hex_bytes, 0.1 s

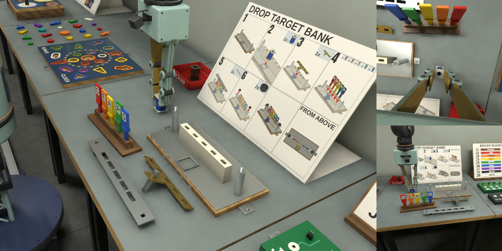R -46 454 856, 0 100 0, -49 0 87, 28. Base. Camera 506, 3 54 84, 100 -6 0

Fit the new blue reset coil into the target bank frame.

8117B3728800800800FFF800800800
